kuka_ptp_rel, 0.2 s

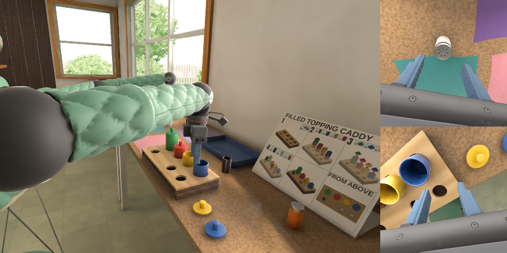R joints 109 37 -101 98 -75 88 -120, 796 -119 924, 0 0 -100, 0 -100 0, 46. L joints 99 75 -89 87 92 -100 11, 738 698 909, 0 0 -100, 0 -100 0, 65. Torso joints 456. Base. Camera 676 -787 1235, 14 95 -29, 99 -13 5

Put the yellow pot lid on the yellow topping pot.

R: PTP_REL {A1 -0.16, A2 3.04, A3 -0.53, A4 0.20, A5 -0.73, A6 0.20, A7 -2.80}
L: PTP_REL {A1 -0.05, A2 0.01, A3 -0.02, A4 -0.05, A5 0.01, A6 0.06, A7 -0.05}
